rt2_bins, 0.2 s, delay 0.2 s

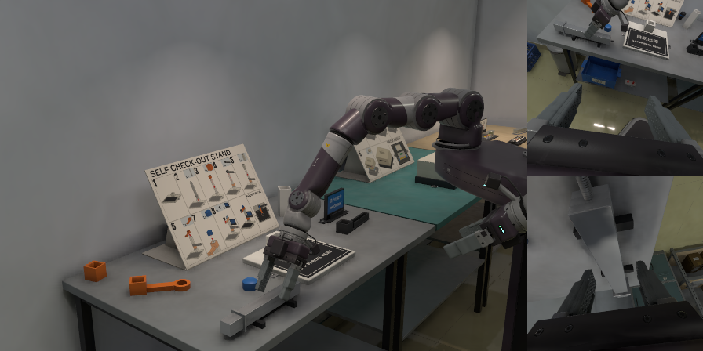R 667 -19 54, 48 31 -82, -54 84 0, 61. L 334 211 221, 48 -65 -58, -79 -61 2, 94. Base. Camera 1049 1121 676, -29 -92 -27, -95 31 -1

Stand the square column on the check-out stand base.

0 133 131 119 128 128 128 90 128 128 128 128 128 128 0 128 128 128
